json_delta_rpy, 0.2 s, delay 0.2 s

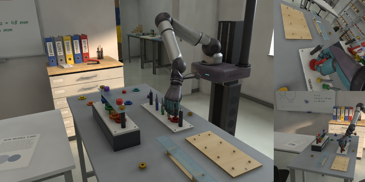R 484 238 60, -1 0 -100, 73 68 0, 15, tips 15 32 124, 21 62 125, 3 62 125, -13 60 122, -28 62 109. Base. Camera 1060 1052 532, -39 -86 -34, -91 42 -4

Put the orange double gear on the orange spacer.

{"arm": {"position": {"x": -0.7, "y": -0.4, "z": 29.6}, "grip": 0.19, "middle": {"middle_x": 1.0, "middle_y": 0.7, "middle_z": 0.0}}}
